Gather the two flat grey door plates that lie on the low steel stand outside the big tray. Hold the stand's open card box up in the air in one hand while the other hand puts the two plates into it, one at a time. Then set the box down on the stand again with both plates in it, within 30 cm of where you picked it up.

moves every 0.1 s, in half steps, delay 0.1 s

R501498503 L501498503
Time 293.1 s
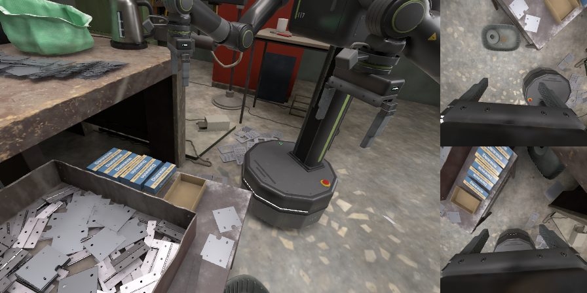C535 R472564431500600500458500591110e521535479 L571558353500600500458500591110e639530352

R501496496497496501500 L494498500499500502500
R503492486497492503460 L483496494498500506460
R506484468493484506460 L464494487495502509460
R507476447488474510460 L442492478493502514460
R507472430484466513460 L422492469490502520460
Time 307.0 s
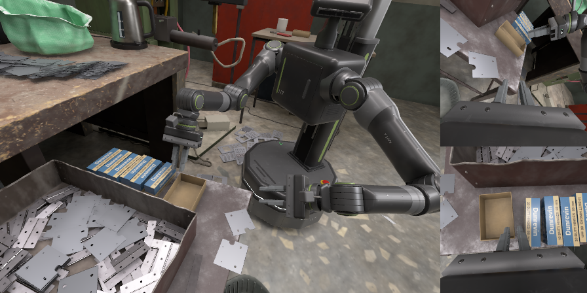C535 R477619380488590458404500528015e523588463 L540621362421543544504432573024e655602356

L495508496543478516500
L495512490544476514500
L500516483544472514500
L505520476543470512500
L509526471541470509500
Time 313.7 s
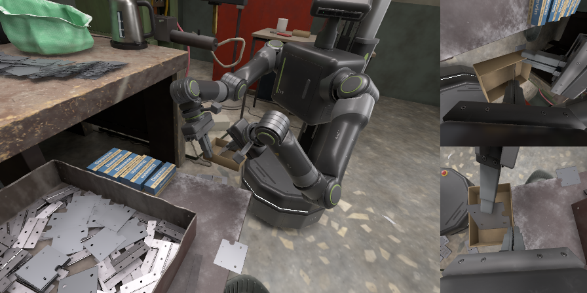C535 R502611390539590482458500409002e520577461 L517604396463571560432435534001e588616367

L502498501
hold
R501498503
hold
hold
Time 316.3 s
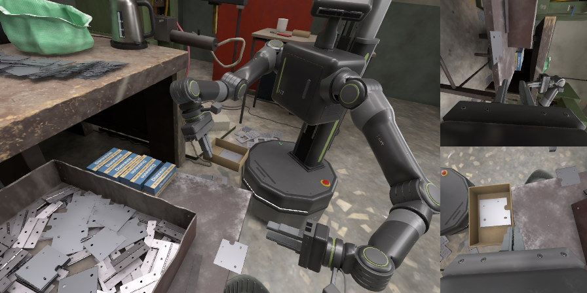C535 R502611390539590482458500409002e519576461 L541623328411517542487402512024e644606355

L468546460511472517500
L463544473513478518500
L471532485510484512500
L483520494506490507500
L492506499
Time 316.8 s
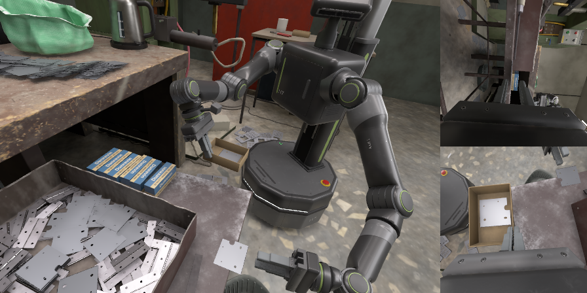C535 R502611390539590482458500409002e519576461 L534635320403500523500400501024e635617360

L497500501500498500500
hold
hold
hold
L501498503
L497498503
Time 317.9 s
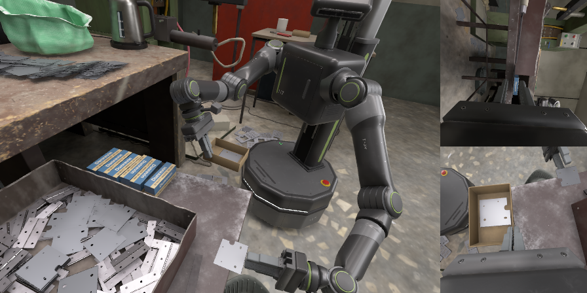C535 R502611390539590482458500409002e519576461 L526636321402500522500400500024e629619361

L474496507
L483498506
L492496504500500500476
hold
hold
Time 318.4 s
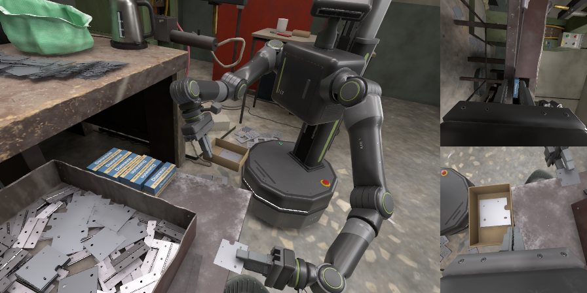C535 R502611390539590482458500409002e519576461 L522635322402500522500400500024e626620361

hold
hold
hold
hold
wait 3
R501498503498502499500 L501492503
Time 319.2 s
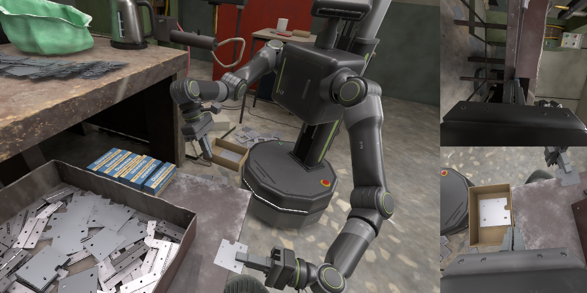C535 R502611390539590482458500409002e519576461 L522635322402500522500400500000e626620361

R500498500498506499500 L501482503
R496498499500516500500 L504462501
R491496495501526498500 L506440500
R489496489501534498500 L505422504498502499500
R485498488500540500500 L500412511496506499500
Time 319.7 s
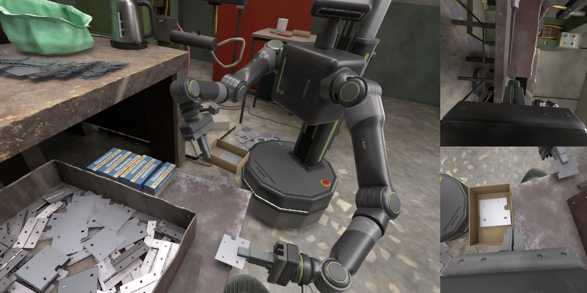C535 R500611389537590476445500417002e519579462 L523626322402500522500400500002e631615358

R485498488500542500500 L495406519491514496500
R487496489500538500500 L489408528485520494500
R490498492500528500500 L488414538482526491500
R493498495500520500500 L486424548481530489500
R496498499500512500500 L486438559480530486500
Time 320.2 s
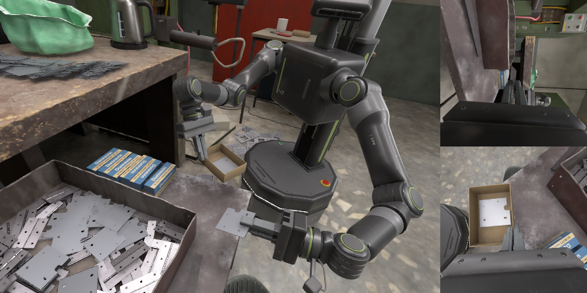C535 R497611385527590466420501439002e520583463 L521602329408510538495401513005e630603350

L489456570481530482500
L488474583484530479500
L487490591487530478500
L489498596484528475500
L491500597479526471500
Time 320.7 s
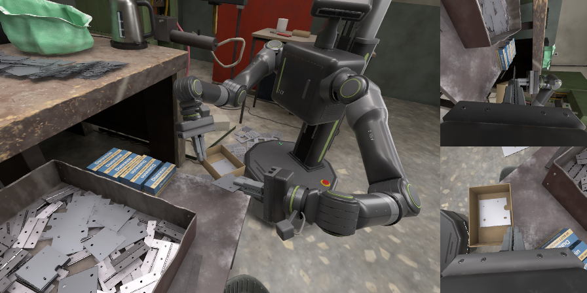C535 R496611385526590465418501442002e521584463 L517595350426533558483407531000e619601348

L494500590476520467500
L496498580472514466500
L498494563471506470500
L500490547471500474500
L501490532475496480500
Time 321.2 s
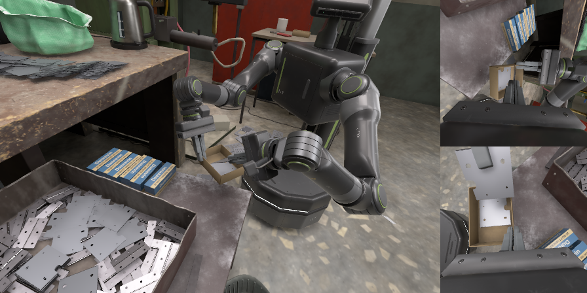C535 R496611385526590465418501442002e521584462 L516595371448566554463426556000e600603352

L501490520483496487500
L499498515491498495500
L494512517496500499500
L493516514
hold
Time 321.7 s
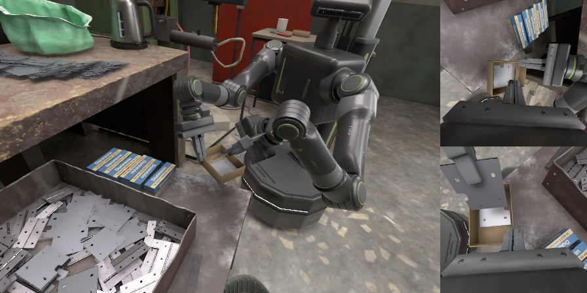C535 R496611385526590465418501442002e521584462 L515595376452576544456436563000e593605356

hold
hold
L497504507
L493514512
L488524521
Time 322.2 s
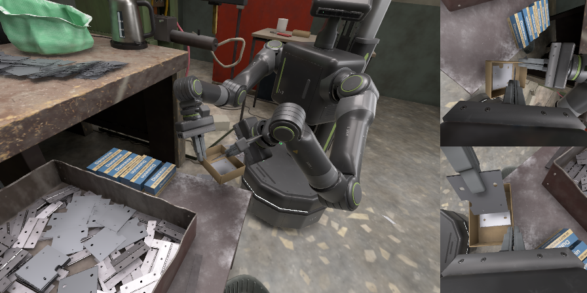C535 R496611385526590465418501442002e521584462 L514598378452576545456436563000e592607357

L484530526502500501500
L484530526
L488526521500498500500
L493516514
L496508509500500500513
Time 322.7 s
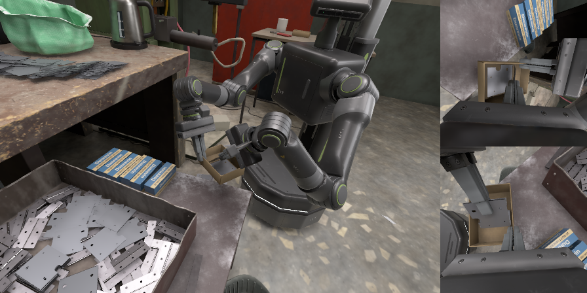C535 R496611385526590465418501442002e521584462 L510605383452575545456435562000e589614364

hold
hold
hold
hold
hold
L517466478
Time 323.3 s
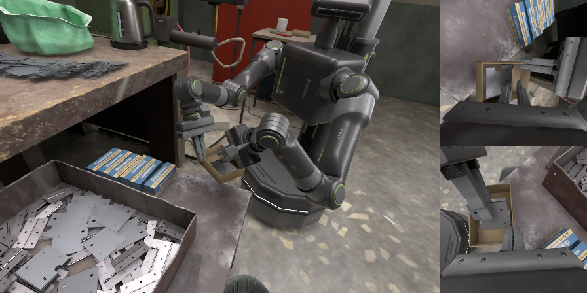C535 R496611385526590465418501442002e521584462 L510606384452575545456435562013e589614365

L531436458
R503496503 L531438463
L519460477
L509480488
hold
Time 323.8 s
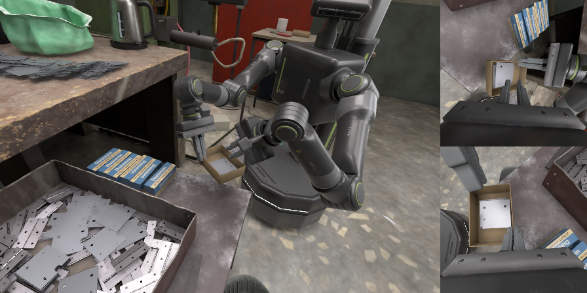C535 R496611385526590465418501442002e521584462 L516594376452575545456435562013e594603354

L501498503
hold
R501498503 L504498501
R497500501500508500500 L511494498
R490502498498518499500 L524488494
R482506497498530499500 L540482489
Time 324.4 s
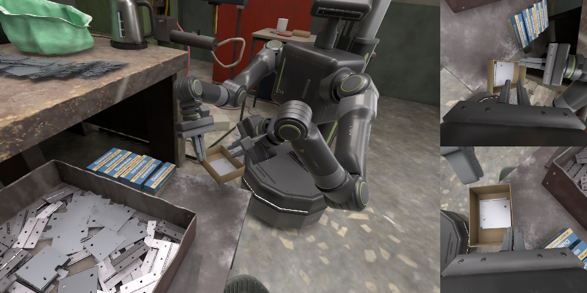C535 R495611385524590464416501446002e521585463 L518593375452575545456435562013e597602352

R474510496500542500500 L550478487
R469512493500552500500 L543480488
R467512492498556499500 L530486494
R463512495498556499500 L516492497
R463514495500556500500
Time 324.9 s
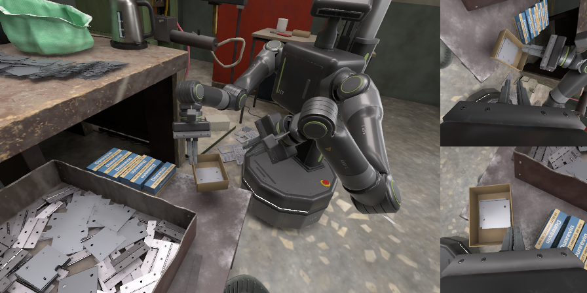C535 R487615383506590456401501488002e523590464 L528589371452575545456435562013e609595346

R468518494500550500500 L501498503
R474526495497542501500
R482538496497528501500
R491546496500516500500
R495542496
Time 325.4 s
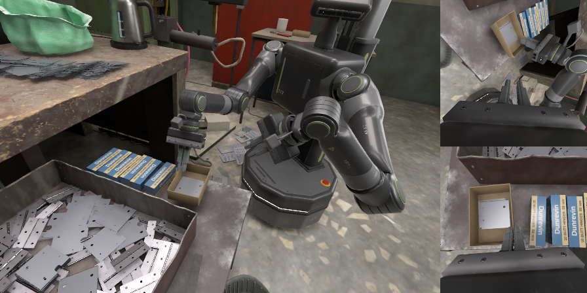C535 R479623381489590457403500526002e525592463 L528589371452575545456435562013e609595346

R499534497
R502520501
R501510503498500499514
R501502503
hold
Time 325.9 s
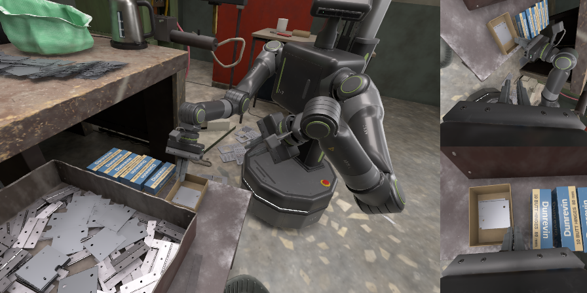C535 R479630380488590457404500527002e526593463 L528589371452575545456435562013e609595346

hold
hold
hold
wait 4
R502498501
hold
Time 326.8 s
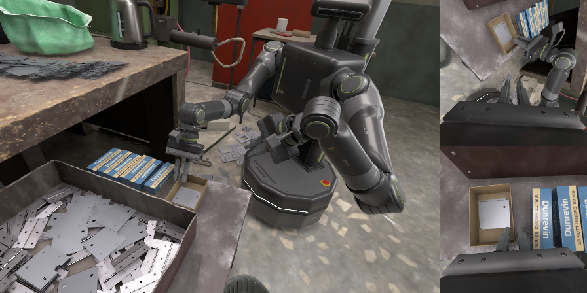C535 R479630380488590457404501527016e526593463 L528589371452575545456435562013e609595346

hold
hold
R501488503
R501476503
R500456504
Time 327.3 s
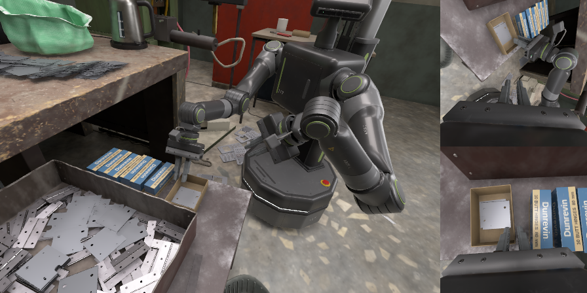C535 R479628380488590457404501527016e525592463 L528589371452575545456435562013e609595346

R503438510
R504420512
R505412515
R504416517
R504428517
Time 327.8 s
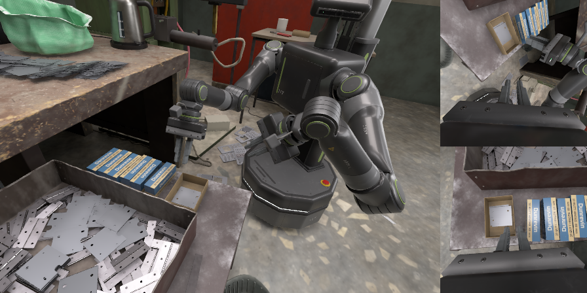C535 R480608382488589457404501527016e523588463 L528589371452575545456435562013e609595346

R502448511
R502468507
R502486505
R501494503
hold
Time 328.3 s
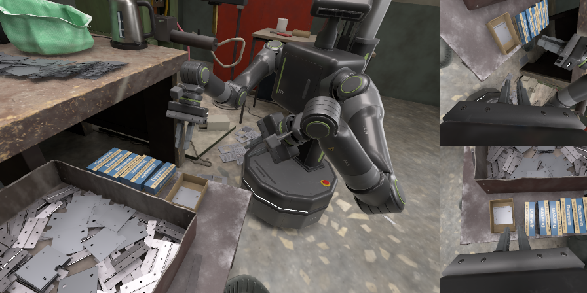C535 R480600384488590457404501527016e521585462 L528589371452575545456435562013e609595346

hold
hold
hold
hold
hold
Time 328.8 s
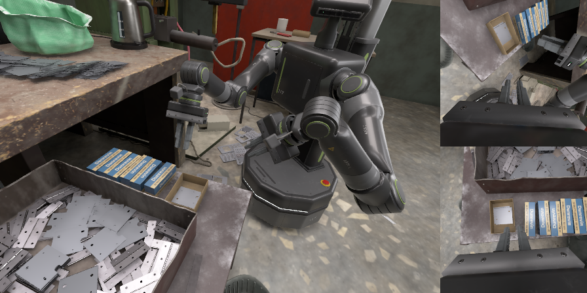C535 R480600384488590457404501527016e521585462 L528589371452575545456435562013e609595346

hold
hold
hold
hold
hold
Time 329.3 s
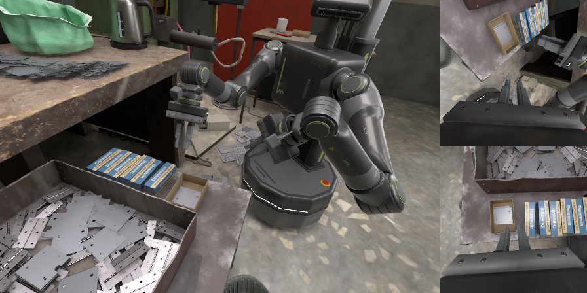C535 R480600384488590457404501527016e521585462 L528589371452575545456435562013e609595346

done
